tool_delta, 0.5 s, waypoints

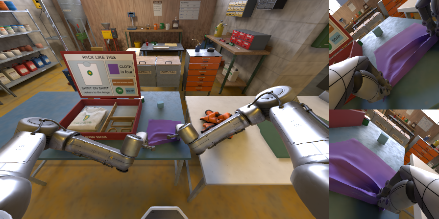R 89 626 413, -1 100 0, 0 0 100, 0, tips 17 43 135, 26 54 136, 7 53 135, -11 51 132. L -120 625 352, 0 100 1, 0 1 -100, 0, tips 18 -48 134, 26 -53 135, 8 -53 137, -12 -51 132. Base. Head 0 42. Camera 649, 0 67 74, 100 0 0

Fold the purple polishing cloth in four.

R497484502500500500500t505540479i493477488m498488493 L500501502500500500501t505464480i492522489m497514492 B500500500
